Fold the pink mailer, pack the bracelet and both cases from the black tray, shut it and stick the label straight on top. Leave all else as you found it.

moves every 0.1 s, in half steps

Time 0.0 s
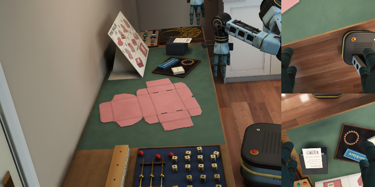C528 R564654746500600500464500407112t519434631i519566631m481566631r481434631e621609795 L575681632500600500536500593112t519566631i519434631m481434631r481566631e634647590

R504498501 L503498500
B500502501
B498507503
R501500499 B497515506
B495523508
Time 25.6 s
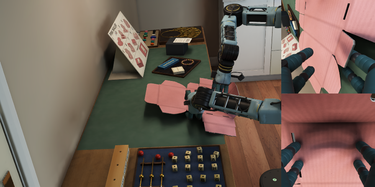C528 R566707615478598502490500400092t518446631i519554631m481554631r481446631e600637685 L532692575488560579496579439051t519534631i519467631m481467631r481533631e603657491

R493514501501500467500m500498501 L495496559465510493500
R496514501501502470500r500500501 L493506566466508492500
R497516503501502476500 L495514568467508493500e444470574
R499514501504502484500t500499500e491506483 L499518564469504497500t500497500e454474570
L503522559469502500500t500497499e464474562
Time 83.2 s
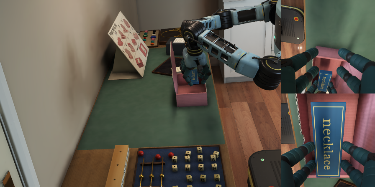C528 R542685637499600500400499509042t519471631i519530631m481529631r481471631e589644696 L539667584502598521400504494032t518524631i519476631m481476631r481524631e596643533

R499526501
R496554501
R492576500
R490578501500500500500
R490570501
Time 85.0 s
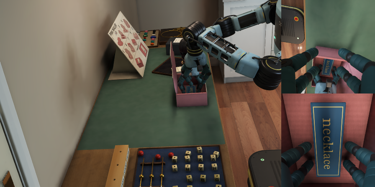C528 R538706637500600500400500509054t519465630i519535631m481535631r481465631e591653693 L539667584502598521400504494032t518524631i519476631m481476631r481524631e596643533

R504482501
R506464503e494480500
R510442501e494470506
R517428506
R521414530500496500500
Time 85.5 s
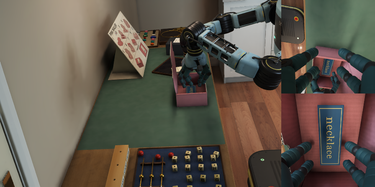C528 R540696637500600500400500509054t519465630i519535631m481535631r481465631e590649695 L539668584502598521400504494032t518524631i519476631m481476631r481524631e597642533

R523408559500490500500
R523422599500480500500
R526446627500472497500e515484613
R526468647500464497500e527480629
R526480655501462499500e540480630
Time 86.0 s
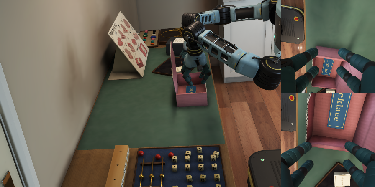C528 R545683661499600499401499490054t519465630i519535631m481535631r481465631e592645716 L539667584502598521400504494032t518524631i519476631m481476631r481524631e596643533

R525488660501460499500e551486624
R518492661501460499500
R509500661500462497500
R499504663501462499500
R495508661501462499500
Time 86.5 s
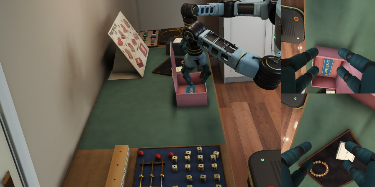C528 R547682695499600499408499461054t519465630i519535631m481535631r481465631e605644741 L539667585502598521400504494032t518524631i519476631m481476631r481524631e597643532

R492510658501462499500
R494510640501468499500
R496508615503474500500
R497504571503484500500
R500502534
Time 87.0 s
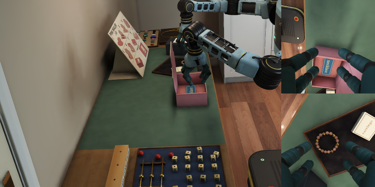C528 R546683720500600499417500444054t519465630i519535631m481535631r481465631e615644750 L539667585502598521400504494032t518524631i519476631m481476631r481524631e597643533

hold
hold
hold
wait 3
R503500497
hold
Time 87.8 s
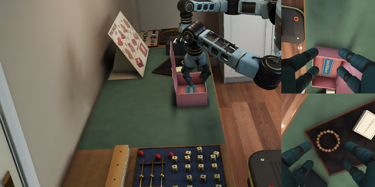C528 R546684721500600500418500443054t519465630i519535631m481535631r481465631e615644750 L539667585502598521400504494032t518524631i519476631m481476631r481524631e596643533

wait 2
Rt500499501r500499501
Rt500495502i500505502m500505502r500495502
Rt500485503i500515503m500515503r500485503
Rt500478501i500524501m500524501r500476501
Rt500478499i500525499m500526499r500474499
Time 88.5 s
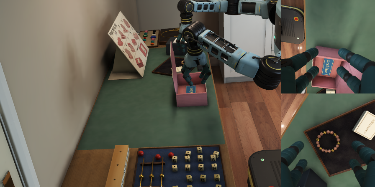C528 R546684721500600500418500443089t519447633i519552633m481552633r481448634e615644750 L539667585502598521400504494032t518524631i519476631m481476631r481524631e596643533

Rt500483498i500518498
Ri500510498r500490498
hold
hold
R500504500t500506500i500495500m500494500r500505500
R497510500t500512500i500488500m500488500r500511500
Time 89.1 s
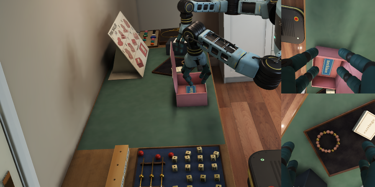C528 R546684721500600500418500443109t519438632i519563631m481563632r481437632e615644750 L539667585502598521400504494032t518524631i519476631m481476631r481524631e596643533

R494516500
R492520500t500510499i500489499m500490499r500510499e494502494
R492522500t500510499i500489499m500490499r500510499e494502494
R492522500t500511497i500489497m500490499r500510500e494504494
R493522499t500512489i500488489m500489492r500511493e493508493
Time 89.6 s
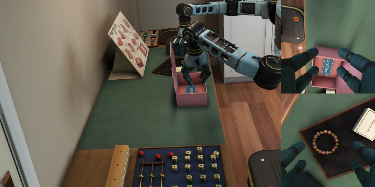C528 R544689721500600500418500443073t519456630i519545630m481547631r481453631e614645749 L539667585502598521400504494032t518524631i519476631m481476631r481524631e597642532

R493522499t500517483i500484484m500487487r500512488e493508493
R492522497t500515484i500485484m500483483r500517482e491506492
R492522500t500511489i500488488m500486486r500514485
R492522500t500509493i500491491m500490489r500511488
R492522500t500508496i500492495m500492493r500509493
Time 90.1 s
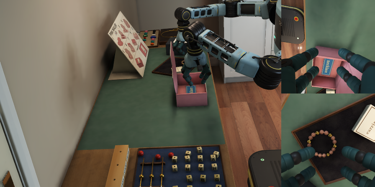C528 R541694721500600500418500443036t519474611i519527612m481528613r481472613e613646748 L539667585502598521400504494032t518524631i519476631m481476631r481524631e597642532

R493522499t500502498i500492497m500492496r500508496
R493522499t500504500i500497499m500498498r500503498
R496522499i500496499m500495499r500505499
R497522500t500502499m500498498r500502498
R500524500t500501500i500498500m500497500r500503500
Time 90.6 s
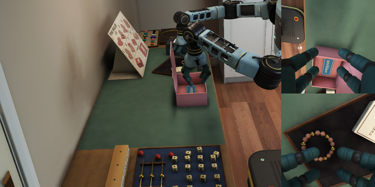C528 R540699721500600500418500443023t519481609i519520609m481520608r481480608e612648747 L539667585502598521400504494032t518524631i519476631m481476631r481524631e597642532

R501524501
R503524500
R503524500
R503528500
R501530499
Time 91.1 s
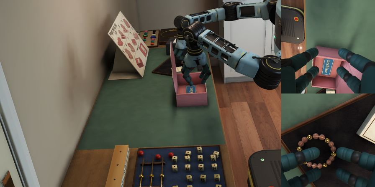C528 R540705721500600500418500443022t519481609i519519609m481519609r481481609e612650747 L539667585502598521400504494032t518524631i519476631m481476631r481524631e597642532

R501530499
R503530500
R501526501
R501520501
R503512500
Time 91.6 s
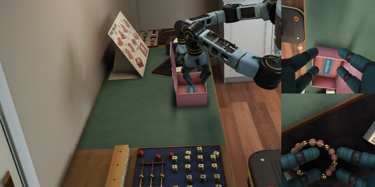C528 R540711721500600500418500443022t519481609i519519609m481519609r481481609e612653746 L539667585502598521400504494032t518524631i519476631m481476631r481524631e597642532

hold
hold
Rt500505500i500495500m500495500r500505500
hold
Rt500505500i500495500m500495500r500505500
Rt500505500i500501500m500499500r500505500
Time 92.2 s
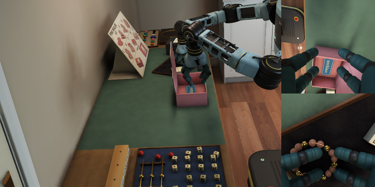C528 R540711721500600500418500443015t519485609i519516609m481516609r481485609e612653746 L539667585502598521400504494032t518524631i519476631m481476631r481524631e597642532

Rt500505500m500501500r500500499
Rt500505500r500499500
Rt500505500
Rt500505500
Rt500506500
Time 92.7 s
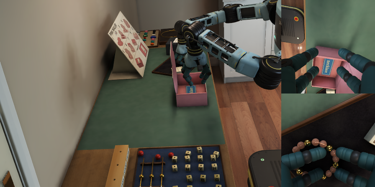C528 R540711721500600500418500443012t519490610i519518609m481517609r481485609e612653746 L539667585502598521400504494032t518524631i519476631m481476631r481524631e597642533

Rt500502499r500501499
Rt500501498i500496498m500496498r500503498
Rt500502497i500493496m500493496r500506497
Rt500504496i500492495m500492495r500507496
Rt500504497i500493496m500493496
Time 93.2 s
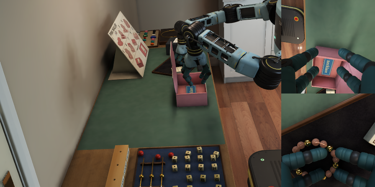C528 R540712721500600500418500443009t519491608i519517608m481516608r481487608e612653746 L539667585502598521400504494032t518524631i519476631m481476631r481524631e597642533

Rr500505497
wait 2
R501494501
R501488501
R500476500
R503466497500498500500
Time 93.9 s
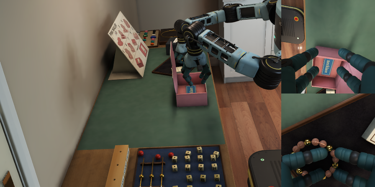C528 R540710721500600500418500443009t519492608i519517608m481515608r481487608e612652746 L539667585502598521400504494032t518524631i519476631m481476631r481524631e597642532

R503448492500496500500
R504432479500492500500
R508428449500482500500
R512436417500472500500e474476480
R516452384500462500500
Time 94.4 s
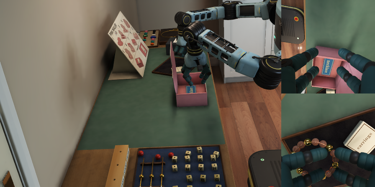C528 R541697713500600500424500435009t519492608i519517608m481515608r481487608e610648745 L539667585502598521400504494032t518524631i519476631m481476631r481524631e597642532

R519464367500456500500
R521472357499452499500
R519474353499450499500
R513480353499452499500
R508484353500456500500e449488413
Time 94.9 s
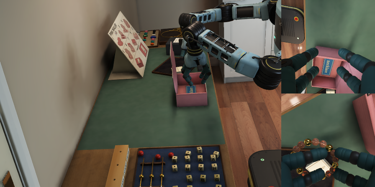C528 R544690679500600500454501411009t519492608i519517608m481515608r481487608e600647733 L539667585502598521400504494032t518524631i519476631m481476631r481524631e596643533

R501492352499458501500
R495498352499460501500
R492502352497462500500
R491504356497464500500
R491504373499470501500
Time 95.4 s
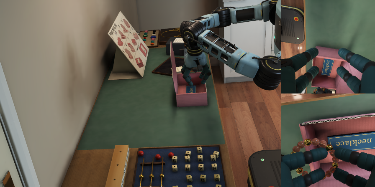C528 R542690649501600500480501402009t519492608i519517608m481515608r481487608e590645708 L539667584502598521400504494032t518524631i519476631m481476631r481524631e596643533

R492504397499476501500
R497502438499486501500
hold
R500500497
hold
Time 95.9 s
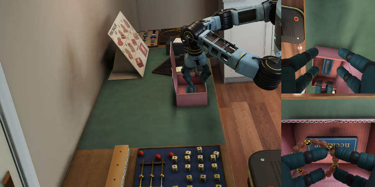C528 R541691635501600500491500400009t519492608i519517608m481515608r481487608e589644694 L539667584502598521400504494032t518524631i519476631m481476631r481524631e596643533

R501500501499500501500
R501504501
R500532503
R497564506500500503500
R490582507e504530496
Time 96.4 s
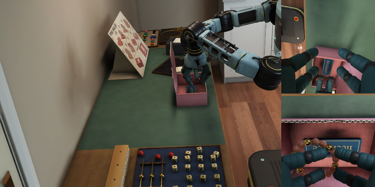C528 R540698635500600500491500400009t519492608i519517608m481515608r481487608e589646694 L539667584502598521400504494032t518524631i519476631m481476631r481524631e596643533

R487582507
R489562506
R496542501m500495497
R501522501t500500499i500497498m500497498r500502498
Rt500493500i500501500m500502500r500497500
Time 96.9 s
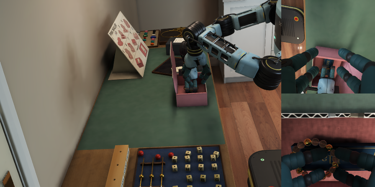C528 R538709635499600500491500400010t519491608i519517608m481515608r481487608e590651693 L539668584502598521400504494032t518524631i519476631m481476631r481524631e597643533

Rt500489501i500503501m500505501r500494501
R500498503t500489501i500504501m500505501r500493501
Rt500492501i500503501r500494501
Rt500494500r500495501
hold
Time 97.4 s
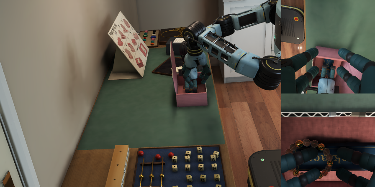C528 R538709636499600500491500400025t519479609i519520609m481520609r481480609e590651693 L539667584502598521400504494032t518524631i519476631m481476631r481524631e596643533

Rt500498500
Rt500501500i500498499m500498499r500502500
Rt500504499i500495498m500495498r500505498
hold
Rt500503499r500504498
Rt500502499i500498499m500497499r500503499
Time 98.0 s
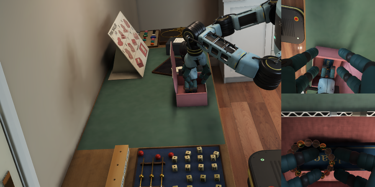C528 R538709636499600500491500400019t519481608i519516607m481516607r481483607e590651693 L539668584502598521400504494032t518524631i519476631m481476631r481524631e596643533

Rt500502500i500500499m500500499
Ri500502500m500501500r500500501
R503498503t500500501i500503501m500503501r500498501
Rt500499501
Rr500498501
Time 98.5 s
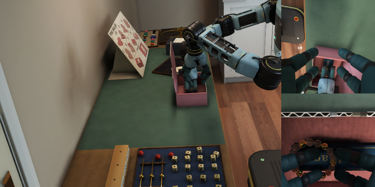C528 R538709636499600500491500400019t519482608i519517607m481517608r481483608e590651693 L539667584502598521400504494032t518524631i519476631m481476631r481524631e596643533

Ri500502501m500502501r500498501
Rt500499500
hold
hold
R503486503
R506472503
